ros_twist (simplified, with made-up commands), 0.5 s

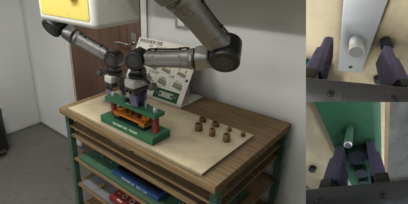R 175 -36 142, 0 0 -100, -100 0 0, 29. L 284 228 70, 0 0 -100, 100 -2 0, 66. Base. Camera -620 -875 635, 66 64 -39, 69 -73 -1

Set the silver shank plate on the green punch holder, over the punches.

right_twist: {linear: {x: 0.001, y: -0.003, z: 0.034}, angular: {x: 0.00, y: 0.00, z: 0.00}}
right_gripper: {position: 0.080}
left_twist: {linear: {x: 0.000, y: -0.009, z: -0.027}, angular: {x: 0.00, y: 0.00, z: 0.00}}
left_gripper: {position: 0.051}
cmd_vel: {linear: {x: 0.000, y: 0.000}, angular: {z: 0.000}}
